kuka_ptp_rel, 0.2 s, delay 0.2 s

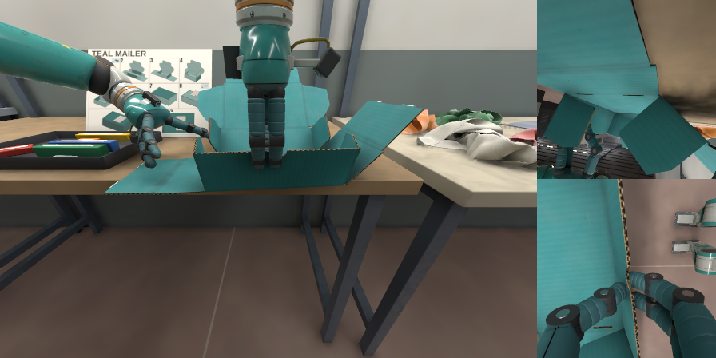R joints 103 37 -69 104 -95 94 87, 438 2 866, 2 -1 -100, -100 -3 -2, 0, tips 0 -7 145, 12 7 146, -12 8 146. L joints 89 58 -75 58 -34 78 -6, 571 170 837, -22 -78 -59, 97 -22 -6, 126, tips 0 96 131, 12 -98 132, -12 -97 133. Torso joints 406. Base. Head 0 28. Camera 190 0 962, 88 0 -47, 0 -100 0

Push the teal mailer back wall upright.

R: PTP_REL {A1 0.01, A2 0.03, A3 0.01, A4 0.17, A5 0.01, A6 0.03, A7 0.14}
L: PTP_REL {A1 -2.21, A2 4.99, A3 0.86, A4 12.46, A5 -1.19, A6 -8.09, A7 1.27}
L: GRIP(125.8)
